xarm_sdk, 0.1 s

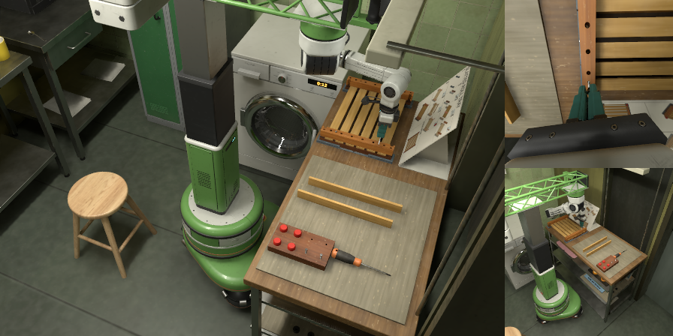R 553 202 982, -2 -1 -100, -17 99 -1, 7. Base. Camera 673 -1287 2311, -28 62 -73, 91 40 -1
arm.set_servo_cartesian([553.2, 202.4, 982.4, -179.6, -1.0, -170.4])
arm.set_gripper_position(64)
base.move(0.0, 0.0, 0.0)

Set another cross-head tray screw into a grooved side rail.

arm.set_servo_cartesian([553.2, 201.6, 976.0, -179.7, -0.9, -170.5])
arm.set_gripper_position(0)
base.move(0.0, -0.1, 0.0)
